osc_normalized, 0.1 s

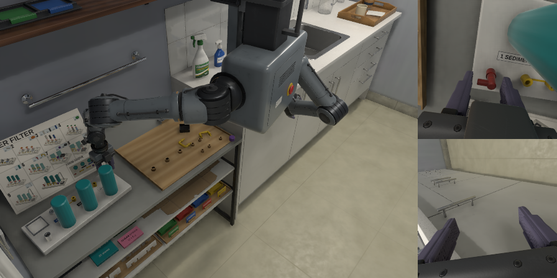R 19 -593 66, -4 -71 -70, -2 70 -71, 94. L 552 325 72, 0 0 -100, 11 99 0, 46. Base. Camera -387 925 1118, 41 -64 -65, -84 -54 0

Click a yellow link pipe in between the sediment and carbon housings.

[0.000, 0.000, 0.000, 0.000, 0.000, 0.000, -1.00, -0.017, -0.046, 0.046, -0.034, -0.026, -0.042, -0.03, 0.000, 0.000, 0.000]
